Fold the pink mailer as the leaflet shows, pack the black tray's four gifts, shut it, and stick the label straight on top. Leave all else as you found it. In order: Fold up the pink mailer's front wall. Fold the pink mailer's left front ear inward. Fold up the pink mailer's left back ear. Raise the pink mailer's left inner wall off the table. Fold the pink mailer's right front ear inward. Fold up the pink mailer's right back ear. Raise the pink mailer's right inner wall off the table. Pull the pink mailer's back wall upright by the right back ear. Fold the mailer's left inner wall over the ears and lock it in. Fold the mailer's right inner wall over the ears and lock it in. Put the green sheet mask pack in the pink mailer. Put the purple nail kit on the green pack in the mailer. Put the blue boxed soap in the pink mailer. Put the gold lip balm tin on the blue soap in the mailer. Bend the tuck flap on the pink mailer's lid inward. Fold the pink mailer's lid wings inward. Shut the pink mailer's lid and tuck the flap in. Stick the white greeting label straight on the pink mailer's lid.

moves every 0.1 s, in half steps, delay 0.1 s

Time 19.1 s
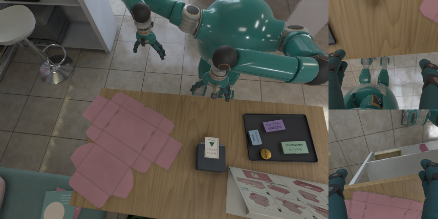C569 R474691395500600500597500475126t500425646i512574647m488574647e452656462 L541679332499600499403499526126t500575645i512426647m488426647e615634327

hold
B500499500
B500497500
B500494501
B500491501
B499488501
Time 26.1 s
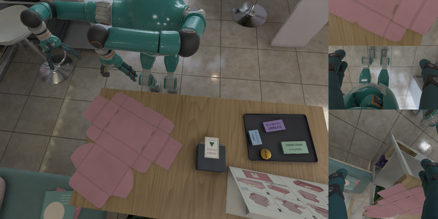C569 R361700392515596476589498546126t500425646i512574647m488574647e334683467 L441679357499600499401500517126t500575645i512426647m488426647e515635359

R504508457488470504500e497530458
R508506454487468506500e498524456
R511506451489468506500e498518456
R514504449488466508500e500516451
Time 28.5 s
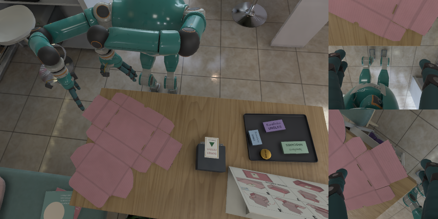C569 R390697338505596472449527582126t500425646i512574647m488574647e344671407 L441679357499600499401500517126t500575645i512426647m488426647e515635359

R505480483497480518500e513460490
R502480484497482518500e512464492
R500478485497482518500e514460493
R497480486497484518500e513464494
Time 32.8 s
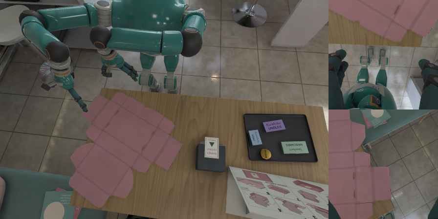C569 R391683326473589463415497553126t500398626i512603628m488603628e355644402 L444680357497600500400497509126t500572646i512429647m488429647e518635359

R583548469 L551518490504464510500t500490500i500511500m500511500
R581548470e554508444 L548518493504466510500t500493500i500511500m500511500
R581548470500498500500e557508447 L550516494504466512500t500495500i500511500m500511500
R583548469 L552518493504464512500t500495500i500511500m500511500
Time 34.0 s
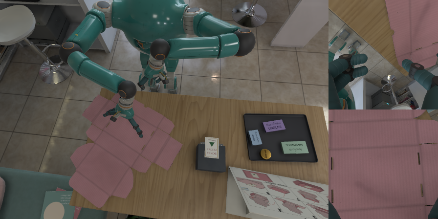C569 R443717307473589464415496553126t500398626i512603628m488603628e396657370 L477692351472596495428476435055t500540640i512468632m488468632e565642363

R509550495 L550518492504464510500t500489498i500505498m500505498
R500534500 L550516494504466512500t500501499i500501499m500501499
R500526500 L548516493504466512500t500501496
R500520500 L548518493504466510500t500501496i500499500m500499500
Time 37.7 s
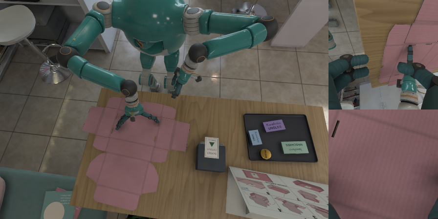C569 R457730312504589454401497486126t500398625i512603628m488601629e389665371 L503701347460589479488472405045t500531630i512469630m488469630e596652387

R499520502m500498502
hold
R498514499501496503500m500498502
R492484488501502503500t500499500m500497502
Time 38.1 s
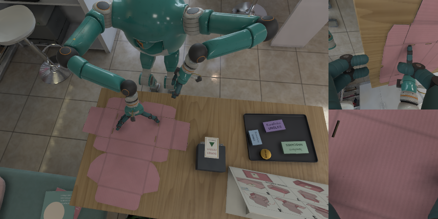C569 R457730312505589455401498485126t500398626i512603628m488603628e389665371 L503701347460589479488472405045t500531630i512469630m488469630e596652387

R485452473500510504500
R479432449499520504500m500499500
R476436437499528504500m500502498
R473444431501532503500t500501500m500503498
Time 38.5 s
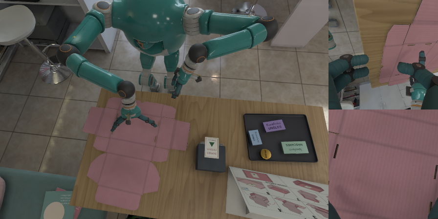C569 R453720304498589455400496496126t500397625i512603628m488599631e391661371 L503701347460589479488472405045t500531630i512469630m488469630e596652387

R475446434499532502500
R478456446499526504500
R486470464499518502500
R492484482
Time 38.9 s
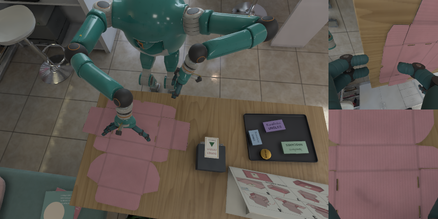C569 R448710291487589457402493517126t500398626i512603628m488602629e402658369 L503701347460589479488472405045t500531630i512469630m488469630e596652387

hold
hold
hold
hold
Rt500503503i500496503m500496503
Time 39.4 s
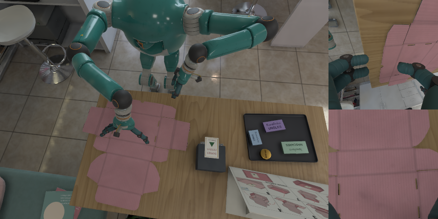C569 R447709290486589457402494519126t500399626i512603628m488602629e404657369 L503701347460589479488472405045t500531630i512469630m488469630e596652387

Rt500511511i500487510m500487510
Rt500521517i500478515m500478515
Rt500523517i500476515m500476515
Ri500482510
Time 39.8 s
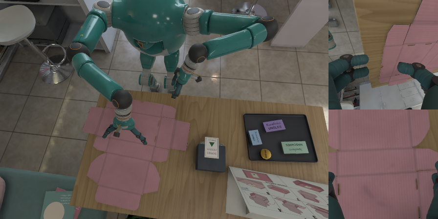C569 R447709290486589457402494519126t500412638i512588639m488588639e404657369 L503701347460589479488472405045t500531630i512469630m488469630e596652387

Rt500509505
hold
hold
R497512486499502502500t500505500i500495500m500495500 L475510492500502500500
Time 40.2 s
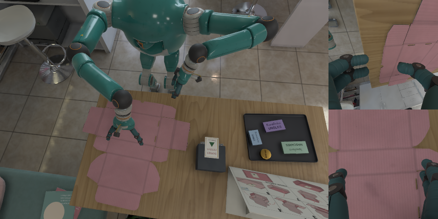C569 R447709290486589457402494519126t500425646i512575646m488575646e404657369 L503701347460589479488472405045t500531630i512469630m488469630e596652387

R495524474t500512500i500488500m500487500 L449518486500504500500
R494536476i500488500 L438522484500504500500e454492443
R495540485t500506500i500499500m500499500 L439520485500504500500e452492447
R498542493t500509502i500493502m500494502 L441520485500506500500e452496448
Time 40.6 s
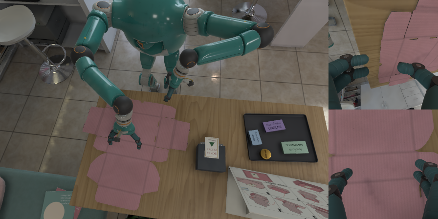C569 R446715286485589457402493520110t500436646i512563647m488563647e407660368 L492705344459589481485473405045t500531630i512469630m488469630e589651379

R500540496t500500499i500498500m500497500 L441524485500506500500
R499532497m500497499 L448534486500504500500
R500526500t500498499i500502499m500502499 L457544489
R502522501t500511501i500492501m500493501 L470552495499502502500
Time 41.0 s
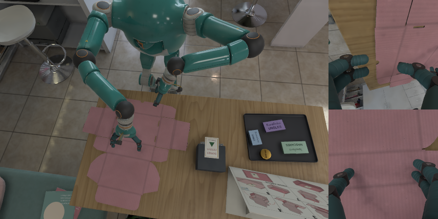C569 R446723285485589457402493520106t500437646i512561647m488561647e407665367 L480711341459589483482473405045t500531630i512469630m488469630e578651368

R502524501t500501500i500500499m500499500 L484558498
R500522500t500505500i500495500m500494500 L494548498
R498526499t500495499i500504499m500503499 L498534499
R498526499t500494499 L501526498e497506497
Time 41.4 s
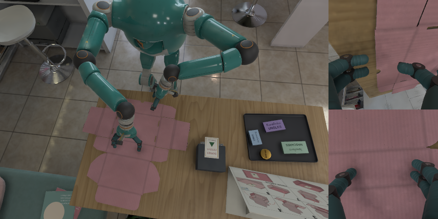C569 R446725285486589456402495520097t500443646i512558647m488557647e407667367 L477722341458589482481473406045t500531630i512469630m488469630e574656363

Rt500493499 L501522498e494500498
Rt500493500 L501516496e498500499
Rt500493500 L501512496e501508498
Rm500501500 L501508496i500500501e501506498
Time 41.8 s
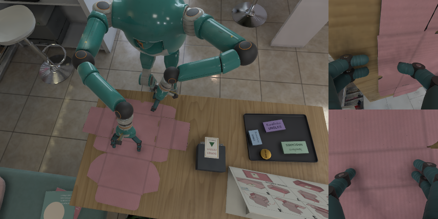C569 R446726285487589455402496520102t500441646i512561647m488560647e405667367 L477725341458589483481473406045t500531630i512470630m488469630e573657362

Rt500493499 L501508496
Rt500492499 Li500499502
hold
L500506494
Rt500493499 L498504484i500498503
L495504474
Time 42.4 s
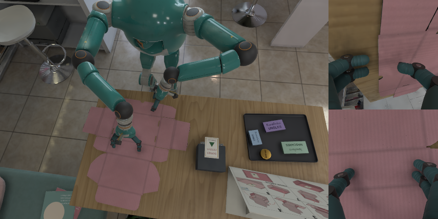C569 R446726285487589455402496520105t500439646i512561647m488561647e405667367 L477725341458589483481473406044t500531630i512470629m488469630e573657362

L496504473
L497506475
L498506482i500499502
L500506489498498499500
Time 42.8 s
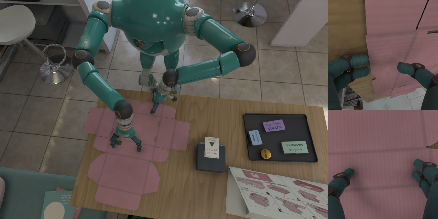C569 R446726285487589455402496520105t500438646i512561647m488561647e405667367 L476725337458589483481473406045t500531630i512469631m488469630e572658361

L501502492i500501502
L501498492
L500492494i500502501
Rt500493499 L500484494i500503500
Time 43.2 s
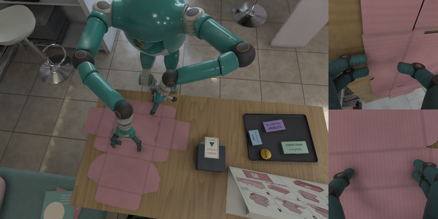C569 R446726285487589455402496520105t500438646i512561647m488561647e405667367 L476725336459589482482473405046t500531630i512467632m488469630e572657361

L500472494i500504499
L499460491i500505499
L497444486i500506498
Rt500495499 L497428481e496468509
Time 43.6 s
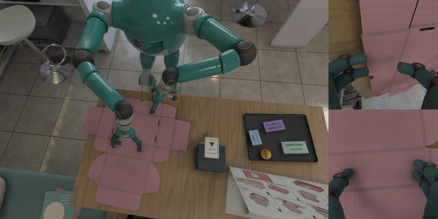C569 R446726285487589455402496521107t500437646i512561647m488561647e405667367 L476719335459589482482473406046t500531630i512466633m488469630e572655362

L494418472i500507497e493466508
L493414463i500508497e488470504
Rt500496499 L493418458i500501499
Rt500497499 L494428457i500498500
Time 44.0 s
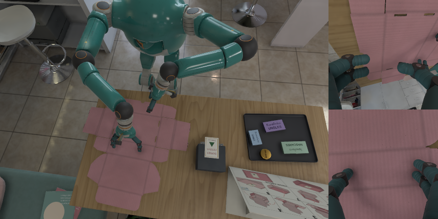C569 R446726285487589455402496521107t500436645i512561647m488561647e405667367 L475702330459589482482472406044t500531630i512472630m488469630e570649363

L495456470
L498488488
Rt500498500 L503532514
L508566535
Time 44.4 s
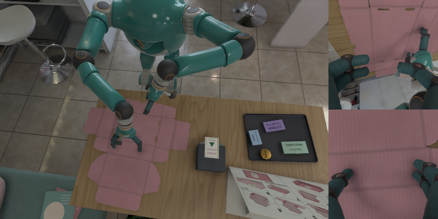C569 R446726285487589455402496521107t500436645i512561647m488561647e406667367 L474691325459589482482472406044t500531630i512470630m488469630e567646362

Rm500499500 L510580539
Rt500498501 L509580536
Rt500499501 L509572542e517516505
L511564549e517510507
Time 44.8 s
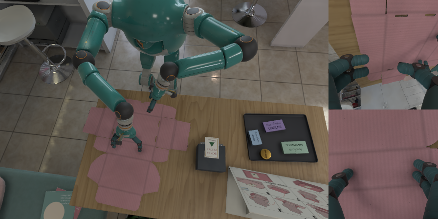C569 R446726285487589455402496521107t500437645i512561647m488561646e405667367 L475707333459589481482472406044t500531630i512470630m488469630e572651363

Rm500499500 L508568533e509518499
L503572510e497524490
Rt500499500 L499556491
L497530480
